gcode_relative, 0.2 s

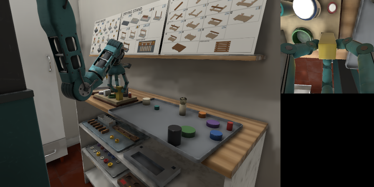R 412 60 85, 10 2 -100, -67 -74 -8, 23, tips 0 -23 151, 21 12 151, -11 7 147. Camera -217 -525 287, 79 55 -25, 57 -82 -1

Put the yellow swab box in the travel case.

G91 G1 X-0.9 Y1.9 Z-4.5 A-0.5 B-0.4 C0.0 S8.1
